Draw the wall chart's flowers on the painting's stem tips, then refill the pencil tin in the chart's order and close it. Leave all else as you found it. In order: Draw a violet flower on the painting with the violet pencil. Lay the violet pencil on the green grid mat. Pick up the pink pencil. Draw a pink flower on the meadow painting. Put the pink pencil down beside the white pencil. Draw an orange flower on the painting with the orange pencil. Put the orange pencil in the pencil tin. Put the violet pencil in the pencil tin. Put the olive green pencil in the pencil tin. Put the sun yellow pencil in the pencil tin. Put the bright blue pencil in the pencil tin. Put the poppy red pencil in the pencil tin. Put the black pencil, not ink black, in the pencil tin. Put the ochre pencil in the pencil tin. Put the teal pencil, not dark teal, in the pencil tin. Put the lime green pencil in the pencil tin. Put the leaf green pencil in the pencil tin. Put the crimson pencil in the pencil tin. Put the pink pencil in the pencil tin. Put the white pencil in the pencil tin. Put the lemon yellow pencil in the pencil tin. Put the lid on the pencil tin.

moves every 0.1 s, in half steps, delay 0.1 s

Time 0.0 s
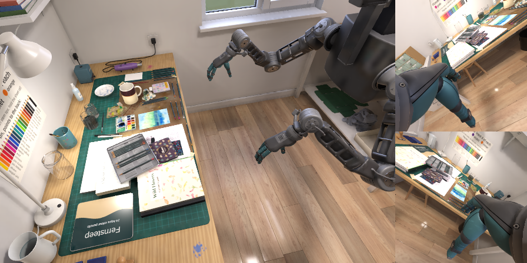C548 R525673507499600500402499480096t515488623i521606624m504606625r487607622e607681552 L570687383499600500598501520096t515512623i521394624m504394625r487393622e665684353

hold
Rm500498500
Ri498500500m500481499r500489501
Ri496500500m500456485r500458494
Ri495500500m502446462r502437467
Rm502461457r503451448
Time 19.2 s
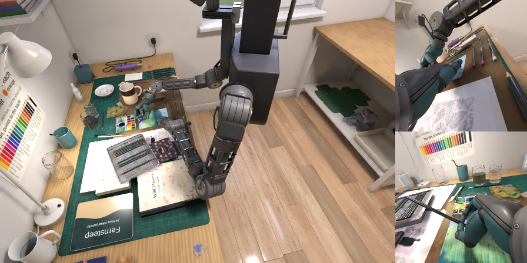C548 R409720472509570430401500487000t519536606i520552607m506545563r490543556e517693531 L446732465485597521555526421020t555396575i524367608m505354609r485365607e505697353

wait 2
R502502498
R500506498
hold
R500506500
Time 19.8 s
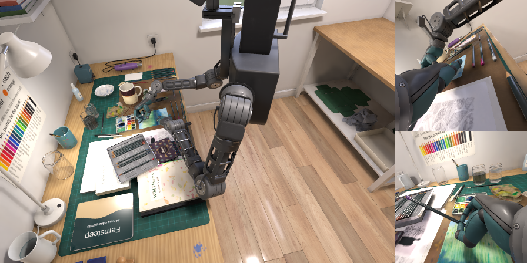C548 R409721472509570430401500487000t519536606i520552607m506545563r490543556e517693531 L446732465485597521555526421020t555396575i524367608m505354609r485365607e505697353

hold
R502504500
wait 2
R502502500
R502504500
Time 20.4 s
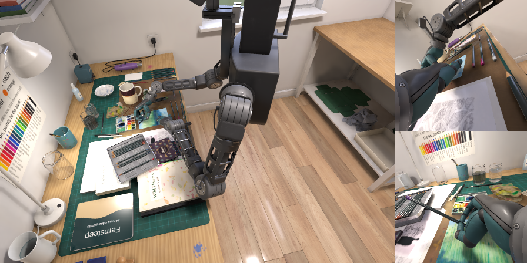C548 R409722472509570430401500487000t519536606i520552607m506545563r490543556e517693530 L446732465485597521555526421020t555396575i524367608m505354609r484365607e505697353

hold
hold
R502502500
R502504500t502515493i504485487
hold
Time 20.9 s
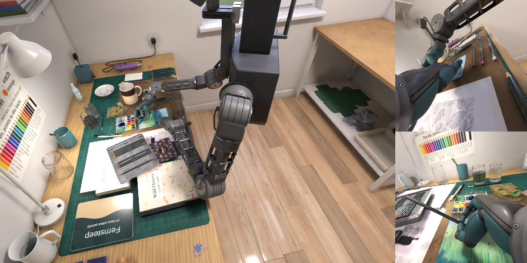C548 R409722472509571430401500487000t519536606i519552607m506545563r490543556e517693530 L446732465485597521555526421020t555396575i524367608m505354609r484365607e505697353

hold
R502502500
R502504500
hold
hold
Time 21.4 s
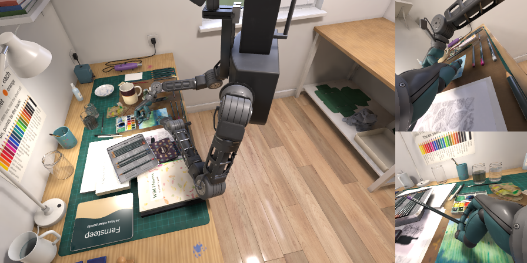C548 R409723472509571430401500487000t519536606i519551607m506545563r490543556e517693530 L446732465485597521555526421020t555396575i524367608m505354609r484365607e505697353

R502502500
R502504500
hold
R502504500
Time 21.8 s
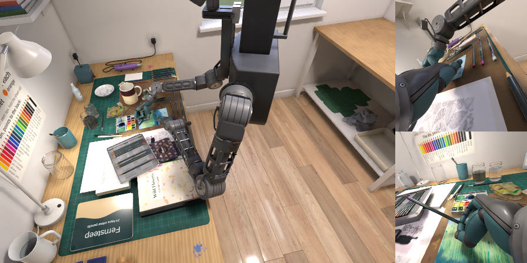C548 R409723472509571430401500487000t519535606i519551607m506545563r490543556e517693530 L446732465485597521555526421020t555396575i524367608m505354609r484365607e505697353

hold
R502500500
hold
hold
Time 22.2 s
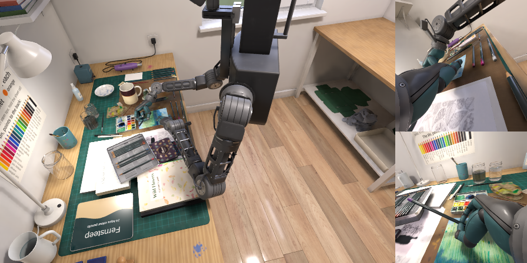C548 R409723472509571430401500487000t519535606i519551607m506545563r490543556e517693530 L446732465485597521555526421020t555396575i524367608m505354609r484365607e505697353

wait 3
R504504499
hold
R502504498
hold
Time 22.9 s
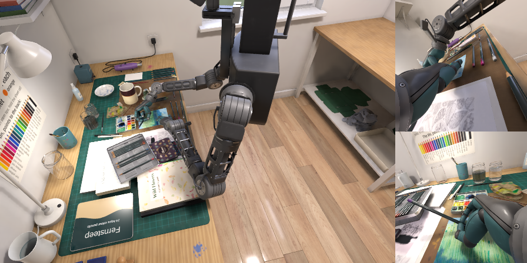C548 R409724472509571430401500487000t519535606i519551607m506545563r490543556e517693530 L446732465485597521555526421020t555396575i524367608m505354609r484365607e505697353

R504502499
hold
R502502502
hold
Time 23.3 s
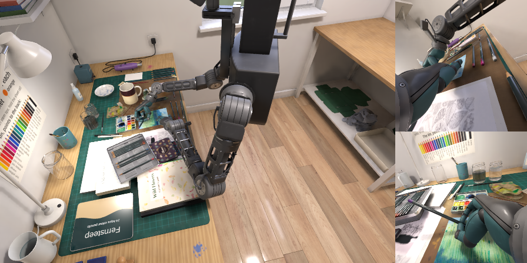C548 R409724472509571430401500487000t519535606i519551607m506545563r490543556e517693530 L446732465485597521555526421020t555396575i524367608m505354609r485365607e505697353

R500502500
R502502498t501515493i504485487
hold
R504502497
hold
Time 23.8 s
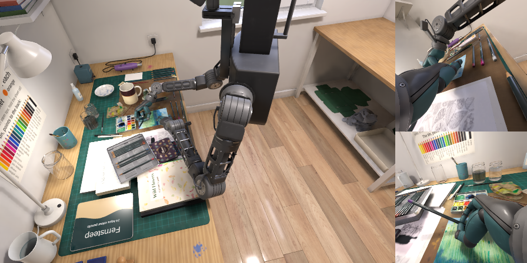C548 R409724472509571430401500487000t519535606i519551607m506545563r490543556e517693530 L446732465485597521555526421020t555396575i524367608m505354609r485365607e505697353

hold
R502500502
hold
R502500500
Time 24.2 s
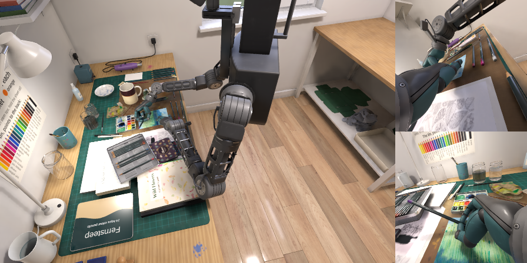C548 R409724472509571430401500487000t519535606i519551607m506545563r490543556e517693530 L446732465485597521555526421020t555396575i524367608m505354609r484365607e505697353

hold
hold
R502500500
hold
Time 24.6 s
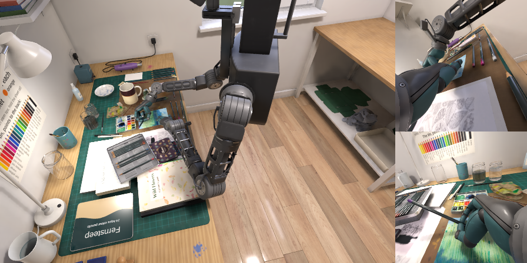C548 R409724472509571430401500487000t519535606i519551607m506545563r490543556e517693530 L446732465485597521555526421020t555396575i524367608m505354609r485365607e505697353

hold
hold
R500502498
hold
R501502496
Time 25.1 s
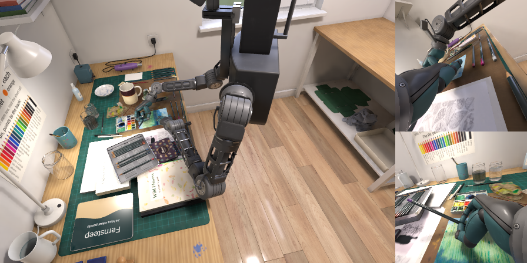C548 R408724472509571430401500487000t519535606i519551607m506545563r490543556e517693530 L446732465485597521555526421020t555396575i524367608m505354609r485365607e505697353

hold
R504502499
hold
R503502504
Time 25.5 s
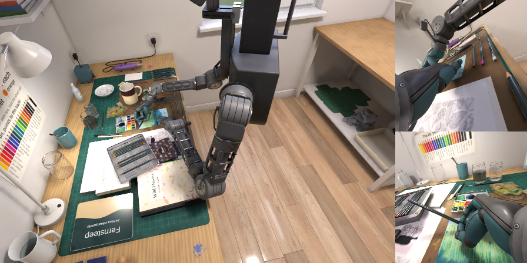C548 R409724472509571430401500488000t519535606i519551607m506545563r490543556e517693530 L446732465485597521555526421020t555396575i524367608m505354609r485365607e505697353

hold
R500500500
R499500496
R501502496
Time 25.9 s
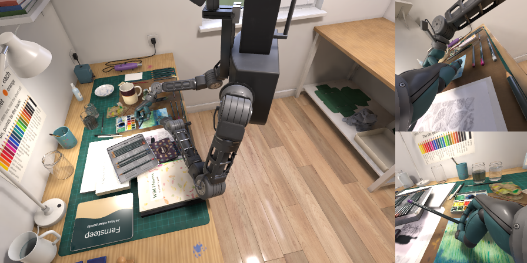C548 R408724472509571430401500487000t519535606i519551607m506545563r490543556e517693530 L446732465485597521555526421020t555396575i524367608m505354610r485365607e505697353

R504502497
R506502499
R506502501
R503502504
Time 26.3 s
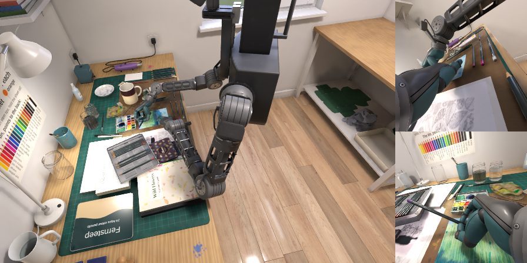C548 R409724472509571430401500487000t519535606i519551607m506545563r490543556e517693530 L446732465485597521555526421020t555396575i524367608m505354609r485365607e505697353

R499500504
R498500500t500515493
R499502496
R503502493
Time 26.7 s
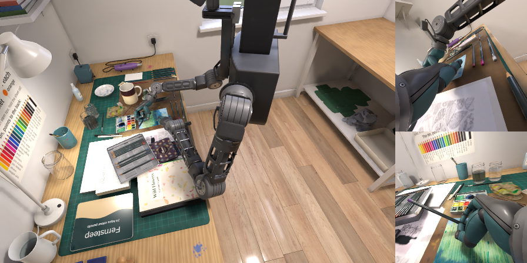C548 R408724472509571430401500487000t518535606i519551607m506545563r490543556e517693530 L446732465485597521555526421020t555396575i524367608m505354609r485365607e505697353

hold
R506502499
R507502503
R503502504
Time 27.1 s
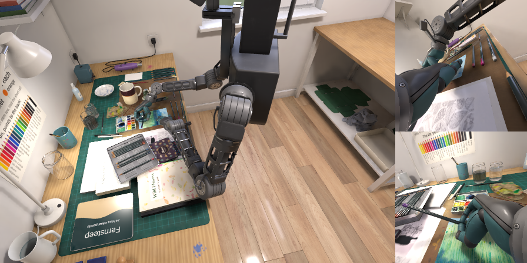C548 R409724472509571430401500487000t517535606i519551607m506545563r490543556e517693530 L446732465485597521555526421020t555396575i524367608m505354609r485365607e505697353

R499502504
R496500501
R497500496
R503500491
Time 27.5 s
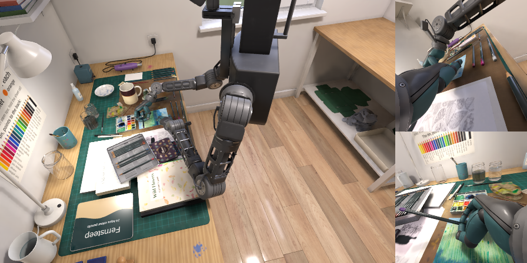C548 R408724472509571430401500488000t516535606i519551607m506545563r490543556e516693530 L446732465485597521555526421020t555396575i524367608m505354610r485365607e505697353

R507502493
R508502499
R507502505
R503502506
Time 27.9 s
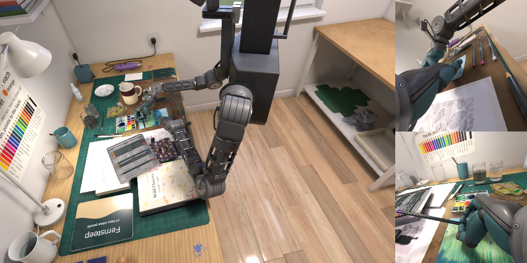C548 R409724472509571430401500487000t516535606i519551607m506545563r490543556e517693530 L446732465485597521555526421020t555396575i524367608m505354610r485365607e505697353

R499502504
R496500501
R497500494
R501502492t504515493
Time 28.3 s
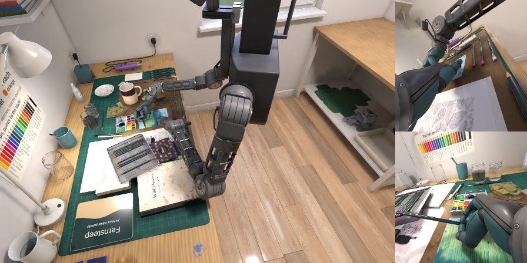C548 R408724472509571430401500487000t516535606i519551607m506545563r490543556e517693530 L446732465485597521555526421020t555396575i524367608m505354610r484365607e505697353

R505502493
R508498497
R506494497
R502490500
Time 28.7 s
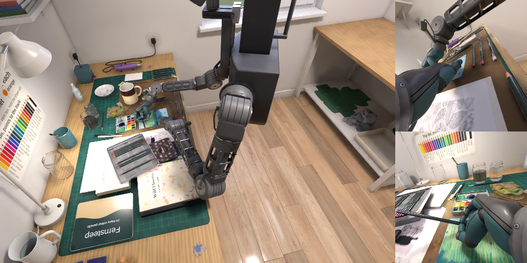C548 R409723471509571430401500488000t516535606i519551607m506545563r490543556e517693530 L446732465485597521555526421020t555396575i524367608m505354609r485365607e505697353

R502490500
R502492500
R502498500
hold
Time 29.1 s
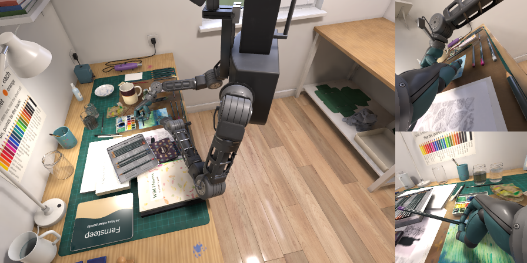C548 R409721471509571430401500487000t516535606i519551607m506545563r490543556e517693530 L446732465485597521555526421020t555396575i524367608m505354609r485365607e505697353

hold
R494492501
R486484502
R471476507
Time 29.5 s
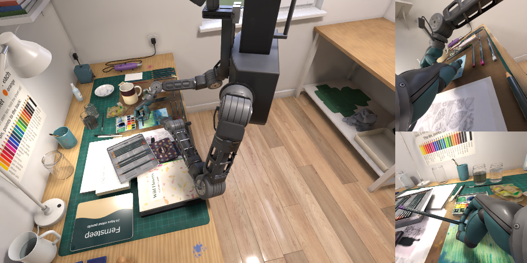C548 R408720471509571430401500488000t517535606i519551607m506545563r490543556e515692530 L446732465485597521555526421020t555396575i524367608m504354609r484365607e505697353

R459472510
R453470511
R457474511
R471482509
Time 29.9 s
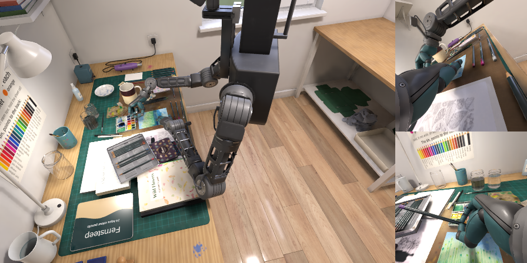C548 R398714474509570430401500487000t517535606i519551607m506545563r490543556e507687528 L446732465485597521555526421020t555396575i524367608m505354609r485365607e505697353

R481488505e481482507
R492496503
hold
hold
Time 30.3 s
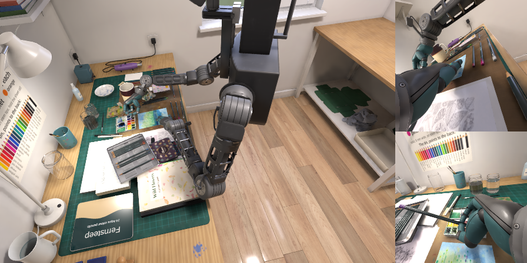C548 R395712475509571430401500487000t517535606i519551607m506545563r490543556e504685529 L446732465485597521555526421020t555396575i524367608m505354610r485365607e505697353

hold
Rt505515493
R508506499
R519514495
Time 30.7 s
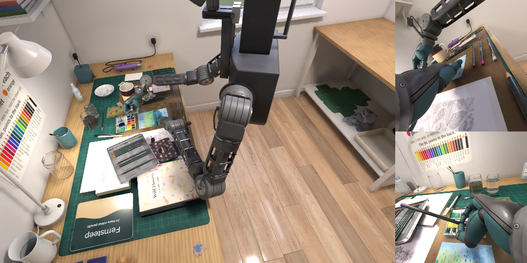C548 R396712475509571430401500487000t518535606i519551607m506545563r490543556e504685529 L446732465485597521555526421020t555396575i524367608m505354610r485365608e505697353

R533522493
R541528492
R543530491
R543532491
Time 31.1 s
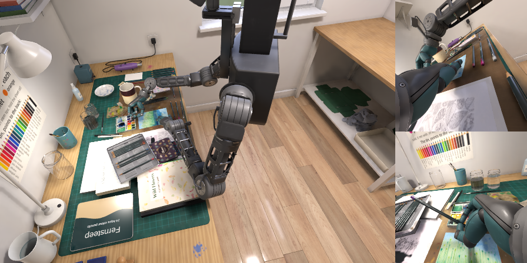C548 R403718473509571430401500488000t520535607i519551607m506545563r490543556e511689531 L446732465485597521555526421020t555396575i524367608m505354610r485365607e505697353

R539528492
R531522493
R521516495t501516492
R510512496
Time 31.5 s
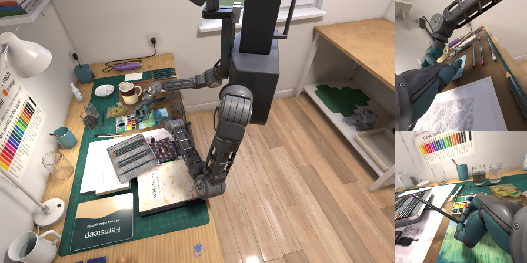C548 R409722472509571430401500488000t520535607i519551607m506545563r490543556e517692532 L446732465485597521555526421020t555396575i524367608m505354609r484365607e505697353

R504508499
R502506500
hold
hold
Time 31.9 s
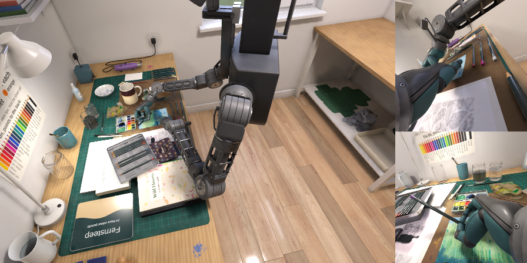C548 R409723472509570430401500487000t519535606i519551607m506545563r490543556e518693532 L446732465485597521555526421020t555396575i524367608m505354610r485365607e505697353

hold
hold
hold
hold
R500502498
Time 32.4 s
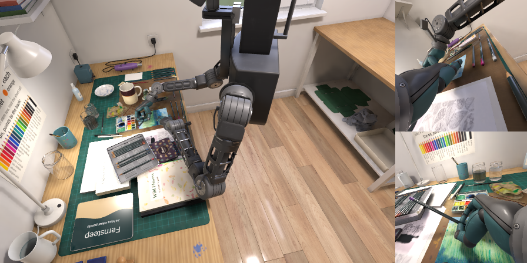C548 R409723472509571430401500487000t519535606i519551607m506545563r490543556e517693532 L446732465485597521555526421020t555396575i524367608m505354610r485365607e505697353

R498502498
R500502498
R504502497
R506502499
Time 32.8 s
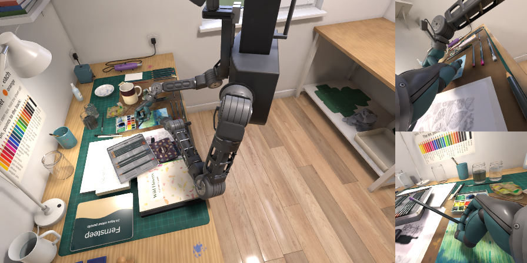C548 R409724471509571430401500487000t519535606i519551607m506545563r490543556e517693531 L446732465485597521555526421020t555396575i524367608m505354610r485365607e505697353

R506502501t501515493
R503502504
R499502504
R498502500
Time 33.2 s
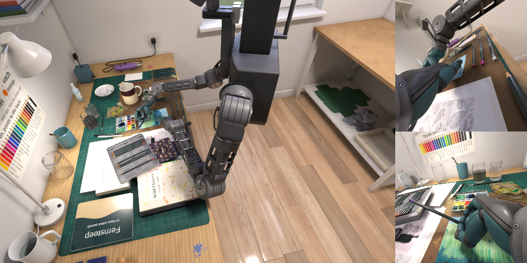C548 R409724472509571430401500488000t519535606i519551607m506545563r490543556e517693531 L446732465485597521555526421020t555396575i524367608m505354610r485365607e505697353

R499502496
R503502493
R505500495
R508502499
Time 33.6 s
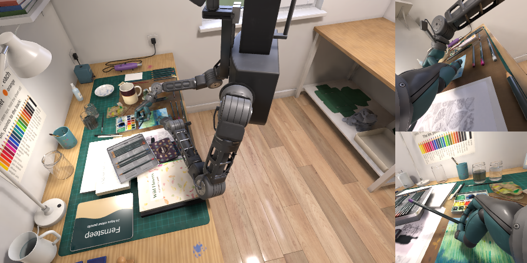C548 R409724471509571430401500487000t519535606i519551607m506545563r490543556e517693531 L446732465485597521555526421020t555396575i524367608m505354610r485365607e505697353

R507502503
R503502506
R499502504
R496502501
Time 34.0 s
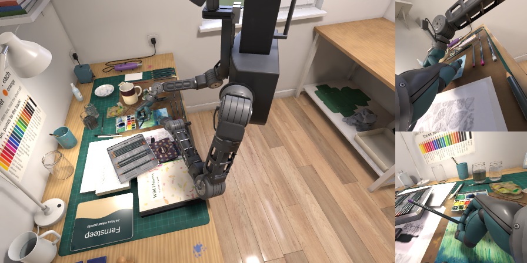C548 R409724472509571430401500487000t519535606i519551607m506545563r490543556e517693532 L446732465485597521555526421020t555396575i524367608m505354610r485365607e505697353

R497500494
R501500492
R507502493
R508502499
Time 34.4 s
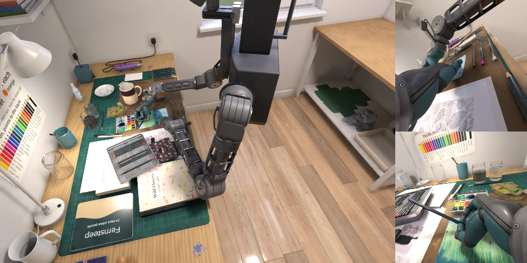C548 R409724471509571430401500487000t519535606i519551607m506545563r490543556e517693531 L446732465485597521555526421020t555396575i524367608m505354610r485365608e505697353

R509502505
R503502508t500515493
R499502504
R494500499
